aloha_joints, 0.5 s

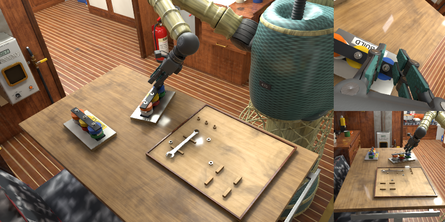R joints 140 53 54 139 -99 -98 -53, 565 -302 952, 40 -51 -76, -78 -62 0, 26. Torso joints 455. Camera 1128 587 1653, -43 -63 -64, -78 62 -9
[2.439, 0.927, 0.937, 2.420, -1.730, -1.717, -0.933, 0.23, 0.455]

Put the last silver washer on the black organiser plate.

[2.469, 0.924, 0.956, 2.402, -1.690, -1.724, -0.969, 0.23, 0.455]
